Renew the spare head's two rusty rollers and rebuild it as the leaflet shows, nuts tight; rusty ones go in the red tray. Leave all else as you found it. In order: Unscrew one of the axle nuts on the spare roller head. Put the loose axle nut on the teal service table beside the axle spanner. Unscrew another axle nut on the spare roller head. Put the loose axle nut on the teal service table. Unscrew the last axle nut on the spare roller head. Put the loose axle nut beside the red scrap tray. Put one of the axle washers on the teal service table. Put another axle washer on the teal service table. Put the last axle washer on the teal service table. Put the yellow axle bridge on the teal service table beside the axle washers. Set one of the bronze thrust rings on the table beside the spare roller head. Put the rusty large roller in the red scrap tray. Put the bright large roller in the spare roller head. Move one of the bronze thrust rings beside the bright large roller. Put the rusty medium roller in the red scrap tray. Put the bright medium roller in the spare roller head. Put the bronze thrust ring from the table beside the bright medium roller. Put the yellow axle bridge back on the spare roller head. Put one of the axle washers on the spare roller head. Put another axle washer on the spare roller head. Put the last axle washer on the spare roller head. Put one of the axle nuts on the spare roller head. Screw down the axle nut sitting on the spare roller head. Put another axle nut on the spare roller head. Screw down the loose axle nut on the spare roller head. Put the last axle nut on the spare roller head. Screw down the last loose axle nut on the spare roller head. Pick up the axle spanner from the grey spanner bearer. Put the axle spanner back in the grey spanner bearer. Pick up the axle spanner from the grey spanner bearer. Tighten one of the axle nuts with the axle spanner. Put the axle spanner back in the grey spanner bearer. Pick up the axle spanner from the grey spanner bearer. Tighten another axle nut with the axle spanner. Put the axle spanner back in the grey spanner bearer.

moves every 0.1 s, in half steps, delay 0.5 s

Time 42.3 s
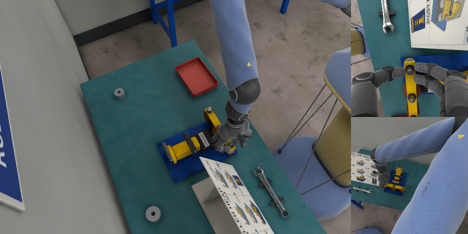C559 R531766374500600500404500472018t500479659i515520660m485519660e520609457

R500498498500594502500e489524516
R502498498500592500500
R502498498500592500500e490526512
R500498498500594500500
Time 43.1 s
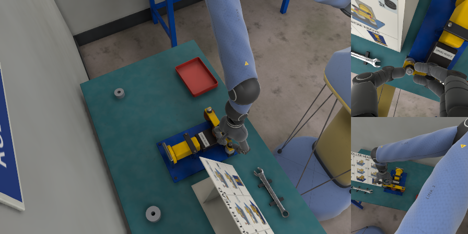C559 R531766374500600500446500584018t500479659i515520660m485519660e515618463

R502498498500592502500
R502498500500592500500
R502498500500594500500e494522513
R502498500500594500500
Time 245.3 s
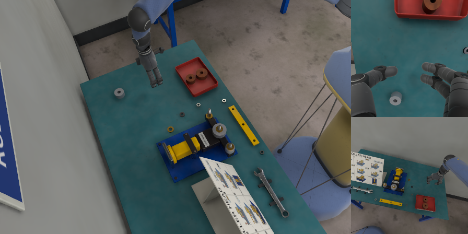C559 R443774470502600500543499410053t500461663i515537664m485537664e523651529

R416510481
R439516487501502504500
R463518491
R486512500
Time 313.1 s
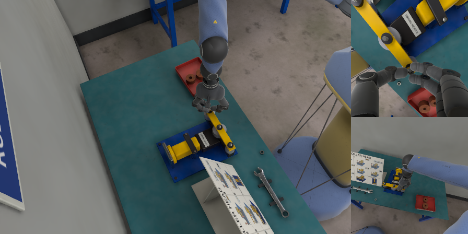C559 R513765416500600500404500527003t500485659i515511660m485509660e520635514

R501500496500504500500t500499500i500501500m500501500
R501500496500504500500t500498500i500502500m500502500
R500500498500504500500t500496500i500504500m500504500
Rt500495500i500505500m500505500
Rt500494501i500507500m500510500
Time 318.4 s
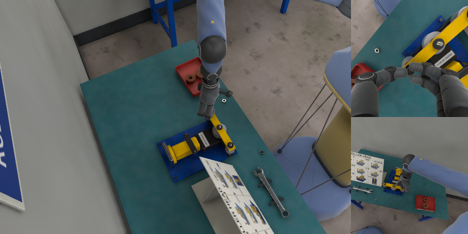C559 R513766417500600500444500417003t500484658i515508659m485511660e518651519

R503500496500510500500t500498500i500502500m500502500e502486500
R503500496500504500500t500497500i500503500m500503500e502486500
Rt500496500i500505500m500505500e504488503
R502498498t500494500i500509500m500507500
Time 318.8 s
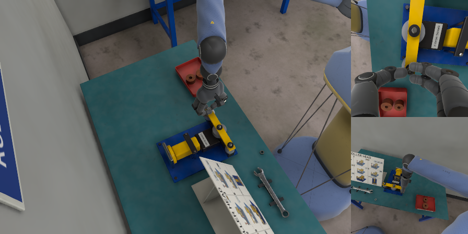C559 R513766416500600500405500468003t500484658i515508659m485511660e518653519

Ri500508500
Rt500499501i500506501
Rt500502501i500503501
hold
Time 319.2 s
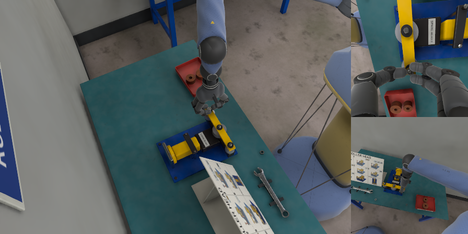C559 R513766416500600500404501474008t500481658i515510659m485514661e518649518

R502498498500494500500
R504498501500462502500e503496505
R504498501500426502500
R502496500500410500500e503494505
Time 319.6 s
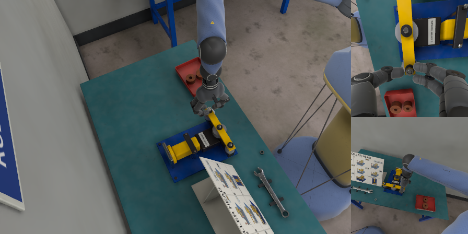C559 R513766416500600500404501473018t500478659i515518660m485519661e518649518

R502496500500408500500
R502496500500408500500e503492505
R502498500500410500500
R500498498500410500500e502492500
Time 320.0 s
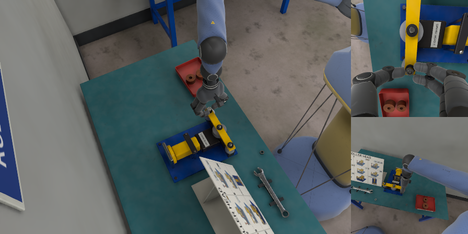C559 R513766416500600500416500446017t500480659i515518660m485519661e519648518

R500498498500408500500
R502496500500408502500
R502496500500410502500e502492498
R502496498502408500500
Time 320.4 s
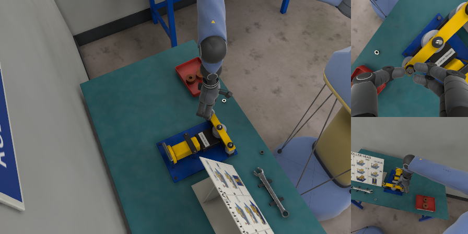C559 R513766417500600500470500404017t500480659i515518660m485519661e519646518

R501496496500408500500
R500498498500410500500e502496500
R502498500500410500500
R502496498500408502500e503488496
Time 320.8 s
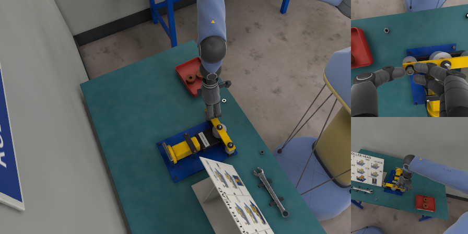C559 R513766417500600500539500408017t500480659i515518660m485519661e519644518

R502496498500408502500
R503498496500410500500
R503498496500410500500e501492496
R503498496500408500500
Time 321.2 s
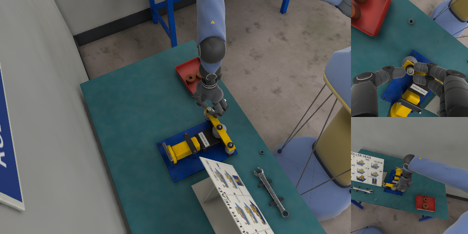C559 R512766417501600500590499456017t500480659i515518660m485519661e519642517

R503496496500408502500
R504496499500408502500e503492496
R504496499500408500500
R503498496500410500500e501490494
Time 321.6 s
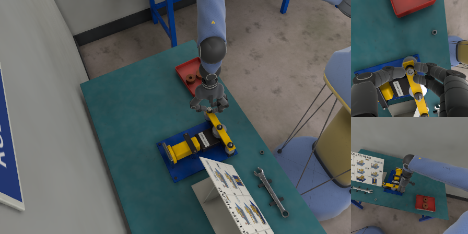C559 R512766416500600500597500524017t500480659i515518660m485519661e519639515

R502498498500410500500
R504496499500408500500
R504496499500408500500e502490498
R504498499500410502500
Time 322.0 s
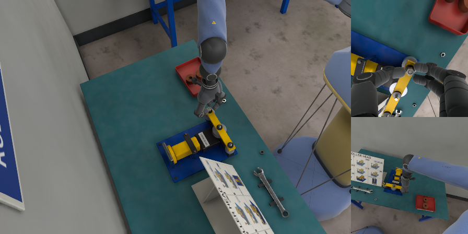C559 R512766416500600500557500582017t500480659i515518660m485519661e520636514

R504498499500410502500e503490496
R504496499500408500500
R504496499500414500500t500505500i500496500m500495500
R504498499500446500500t500506500i500495500m500494500
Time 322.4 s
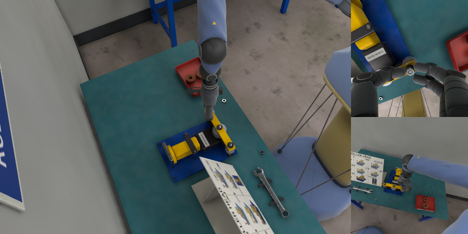C559 R512766416500600500491500600017t500480659i515518660m485519661e520633513

R504498499500480500500i500495500e499514508
R502498498500494500500t500499500i500495500m500494500e498524514
R502498500500496500500i500495500m500494499e498526514
R502496500500496500500t500498499i500495500m500499499e500516512
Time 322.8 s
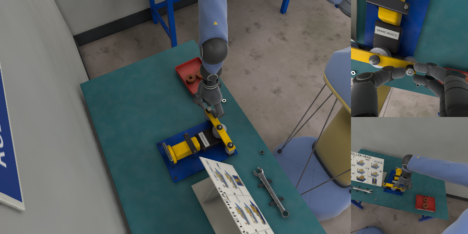C559 R513766416500600500430500571016t500480659i515518660m485519661e520631512

R502498498500504500500i500495500m500501499
R503498496500538500500t500503499i500499499m500498499
R503498496500574500500t500505498i500499498m500496499
R500498498500590500500e499514508
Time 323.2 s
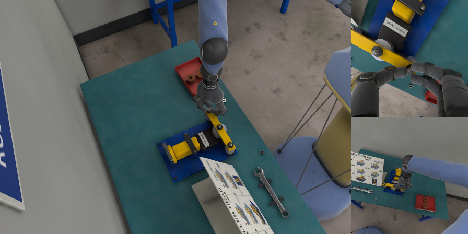C559 R513766416500600500422500563007t500483659i515512660m485512661e520634513

R500498498500592500500t500504498i500498499m500494498
R500498498502592500500t500504498i500498499m500494497
R500498498502592500500t500505498i500497499e499514508
R500498498500590500500t500505497m500493496
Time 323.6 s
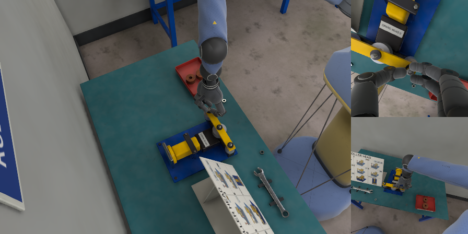C559 R513766416500600500443500582005t500484658i515509660m485512660e520636514

R500498500500590500500t500506497i500496498m500492496e503502509
R502498500500590500500e502496500
R502498500502590502500t500507497m500491495
R502498500500592500500e501514508
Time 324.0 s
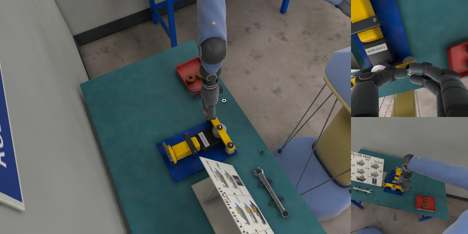C559 R513766416500600500510500599003t500485658i515509659m485512661e519638515

R502498500500592500500
R502498500500592500500
R502498500500592500500e501514508
R502498500500592500500
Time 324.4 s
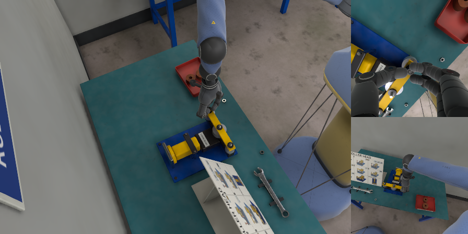C559 R512766416500600500572500570003t500485658i515509659m485512661e519639515

R502498498500592500500
R502498498500592500500e501512508
R504498499500592500500
R504498499500592500500
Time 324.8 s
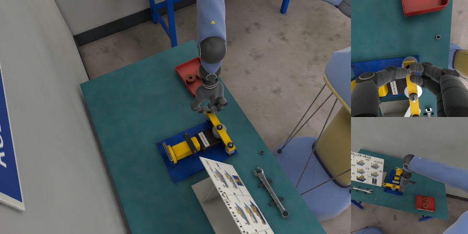C559 R512766416500600500600500506003t500485658i515509659m485512661e519641517

R504498499500592500500e500514502
R502498498500592500500
R503498496500592500500e499512504
R503498496500592500500
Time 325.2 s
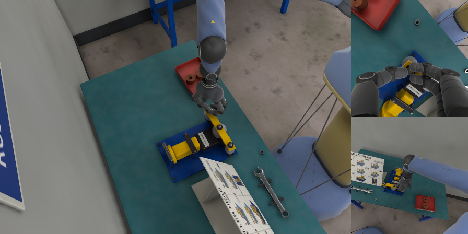C559 R512766417500600500580500440003t500485658i515509659m485512661e519644518

R503498496500592500500e500512502
R503498496500592500500i500496499m500490494
R503498496500592500500e500510502
R503498496500592500500
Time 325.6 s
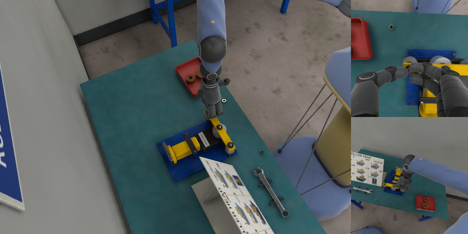C559 R513766417500600500521500402003t500485658i515509659m485512661e519646518

R503500496500592500500
R503500496500592500500e499514504
R503500496500588500500t500506497i500497499m500492495
R503500496500558500500t500502499i500499500m500497498e501498504
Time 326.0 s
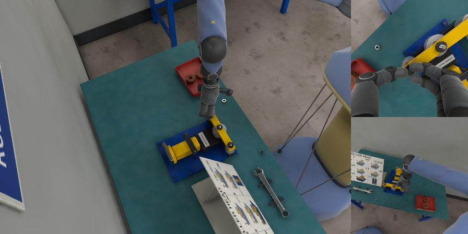C559 R513766417500600500452500412003t500485658i515509660m485511661e519648519

R502500498500524500500t500499500i500501500m500501500e502486498
R502500498500506500500t500498500i500502500m500502500e502486498
R502498498500502500500t500497500i500504500m500504500e502488498
R502498498500502500500t500495500i500505500m500505500e502492500
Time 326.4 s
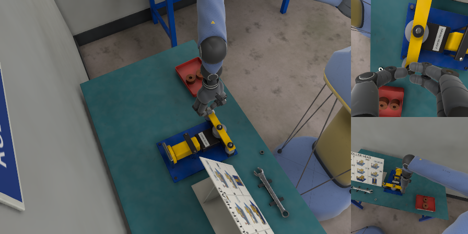C559 R513766416500600500407500464003t500485658i515509660m485511661e518650519

Rt500494501i500510501m500507500e502500502
Rt500496500i500508500
Rt500500501m500503499
Rt500502500i500502500
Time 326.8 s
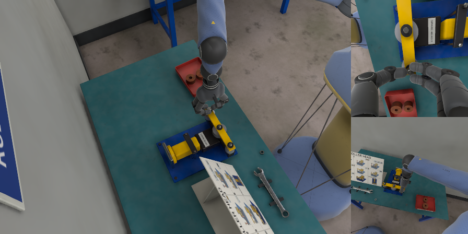C559 R513766416500600500403500475006t500483658i515510659m485513661e519646518

hold
R502498498500482500500
R502498500500444500500e503496507
R502498500500418500500
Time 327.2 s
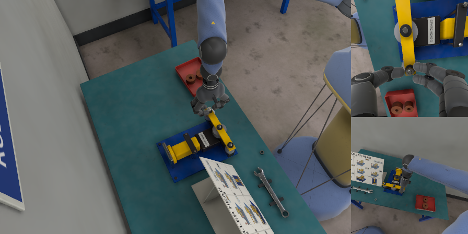C559 R513766416500600500403500475019t500478659i515519660m485519660e519646517

R504496501500408500500e503490505
R502496500500408500500
R502496500500408502500
R502498500500408502500e503494505
R502498500500408500500
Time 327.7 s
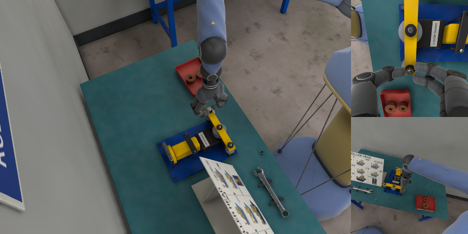C559 R513766416500600500414500449017t500480659i515519660m485519660e519645517

R502498498502408500500e500490498
R500498498500408500500
R500496498500408500500e502492500
R502498500500408500500
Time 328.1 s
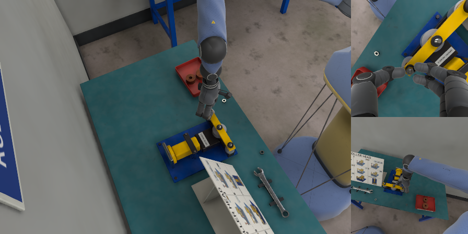C559 R513766417500600500468500405017t500480659i515519660m485519660e519642517

R502496498500408500500e502490498
R500496498500408502500
R500496498500408502500e502490498
R503498496500408500500
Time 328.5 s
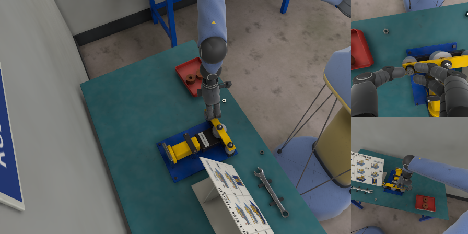C559 R513766417500600500538500407017t500480659i515519660m485519660e519640516

R503498496500408500500e501490496
R502498498500408502500
R502496498500408502500
R503496496500408500500e501490494
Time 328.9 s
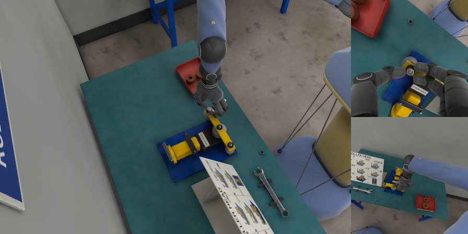C559 R512766417500600500589500455017t500480659i515519660m485519660e520637515

R503496496500408500500
R505498497500408500500e501488494
R504498499500408502500
R502496498500408502500
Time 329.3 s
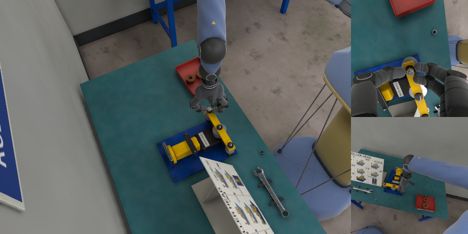C559 R512766416500600500597500524017t500480659i515519660m485519660e520635514

R504498499500408500500e501492492
R504498499500408500500
R504496499500408500500e503488496
R504496499500408500500
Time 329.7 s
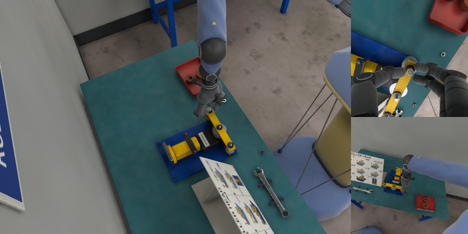C559 R512766416500600500558500582017t500480659i515519660m485519660e520631512

R504496499500408500500e503488496
R504498501500410500500
R504498499500426502500t500505500i500495500m500495500
R505496497500460502500
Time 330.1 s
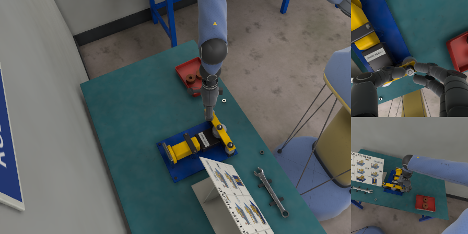C559 R513766416500600500490500600017t500480659i515519660m485519660e521628510

R504496499500486500500t500505500i500495500e498516510
Rt500499500i500495500m500495500
R502498500500498500500i500495500m500495500
R502498500500496500500i500495500m500495500
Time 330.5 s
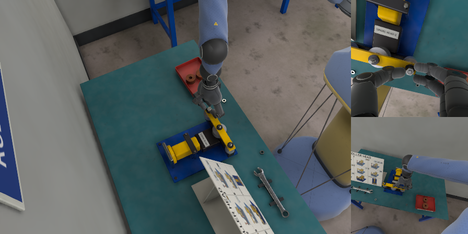C559 R513766416500600500429500571017t500480659i515519660m485519660e521626509

R502498498500514500500i500495500m500495500
R502498498500554500500t500502500i500499500m500499500
R502498498500582500500t500505498i500498499m500497499e498516510
R501498496500592500500t500508496i500497497m500496497
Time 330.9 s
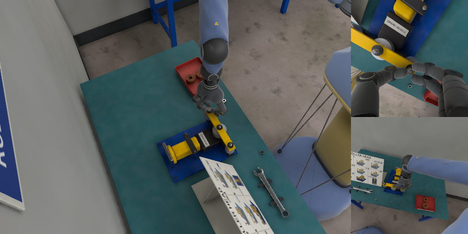C559 R513766416500600500421500562008t500483659i515513660m485513660e521627510

R501498496500594500500t500508496i500496497m500494496
R500498498500592500500t500508496i500494497m500493496e499516508
R500498498500592500500t500507497
R500498498500592500500
